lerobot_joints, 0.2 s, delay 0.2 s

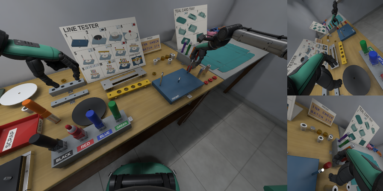R joints 105 48 -100 61 89 -50 12, 709 -348 86, -2 0 -100, 100 7 -2, 38, tips 15 20 124, 24 73 126, 6 74 126, -10 40 66, -21 39 60. L joints 107 90 -78 126 108 -68 -12, 423 256 202, 0 -1 -100, -66 75 0, 47, tips 15 -16 124, 24 -78 125, 6 -78 125, -10 -40 66, -21 -39 59. Torso joints 188. Base. Camera 168 -2 426, 63 -2 -78, -3 -100 1
{"right_j1.pos": 104.8, "right_j2.pos": 47.7, "right_j3.pos": -99.6, "right_j4.pos": 61.4, "right_j5.pos": 88.6, "right_j6.pos": -49.5, "right_j7.pos": 12.1, "right_grip.pos": 40, "right_thumb_x.pos": 14.7, "right_thumb_y.pos": 20.0, "right_thumb_z.pos": 124.1, "right_index_x.pos": 23.6, "right_index_y.pos": 73.3, "right_index_z.pos": 125.7, "right_middle_x.pos": 6.1, "right_middle_y.pos": 73.7, "right_middle_z.pos": 125.5, "right_ring_x.pos": -9.7, "right_ring_y.pos": 40.1, "right_ring_z.pos": 66.3, "right_little_x.pos": -21.2, "right_little_y.pos": 39.4, "right_little_z.pos": 59.9, "left_j1.pos": 106.8, "left_j2.pos": 89.8, "left_j3.pos": -77.5, "left_j4.pos": 125.7, "left_j5.pos": 108.2, "left_j6.pos": -68.0, "left_j7.pos": -11.6, "left_grip.pos": 49, "left_thumb_x.pos": 15.1, "left_thumb_y.pos": -15.8, "left_thumb_z.pos": 124.5, "left_index_x.pos": 24.0, "left_index_y.pos": -78.0, "left_index_z.pos": 125.4, "left_middle_x.pos": 5.9, "left_middle_y.pos": -78.2, "left_middle_z.pos": 125.0, "left_ring_x.pos": -9.6, "left_ring_y.pos": -40.1, "left_ring_z.pos": 65.9, "left_little_x.pos": -21.1, "left_little_y.pos": -39.5, "left_little_z.pos": 59.3, "t1.pos": 187.6, "forward.pos": 0.0, "left.pos": 0.0, "turn_left.pos": 0.0}

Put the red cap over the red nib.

{"right_j1.pos": 101.7, "right_j2.pos": 41.9, "right_j3.pos": -99.0, "right_j4.pos": 53.3, "right_j5.pos": 88.6, "right_j6.pos": -47.2, "right_j7.pos": 11.0, "right_grip.pos": 40, "right_thumb_x.pos": 14.7, "right_thumb_y.pos": 19.6, "right_thumb_z.pos": 124.4, "right_index_x.pos": 23.7, "right_index_y.pos": 72.6, "right_index_z.pos": 125.5, "right_middle_x.pos": 6.1, "right_middle_y.pos": 73.8, "right_middle_z.pos": 125.6, "right_ring_x.pos": -9.8, "right_ring_y.pos": 40.1, "right_ring_z.pos": 66.0, "right_little_x.pos": -20.9, "right_little_y.pos": 38.9, "right_little_z.pos": 59.6, "left_j1.pos": 104.8, "left_j2.pos": 93.7, "left_j3.pos": -76.1, "left_j4.pos": 119.0, "left_j5.pos": 101.7, "left_j6.pos": -68.4, "left_j7.pos": -4.8, "left_grip.pos": 50, "left_thumb_x.pos": 14.8, "left_thumb_y.pos": -15.5, "left_thumb_z.pos": 124.2, "left_index_x.pos": 24.0, "left_index_y.pos": -78.1, "left_index_z.pos": 125.4, "left_middle_x.pos": 5.9, "left_middle_y.pos": -78.3, "left_middle_z.pos": 125.0, "left_ring_x.pos": -9.7, "left_ring_y.pos": -40.0, "left_ring_z.pos": 65.9, "left_little_x.pos": -20.9, "left_little_y.pos": -39.5, "left_little_z.pos": 59.3, "t1.pos": 187.7, "forward.pos": 0.0, "left.pos": 0.0, "turn_left.pos": 0.0}
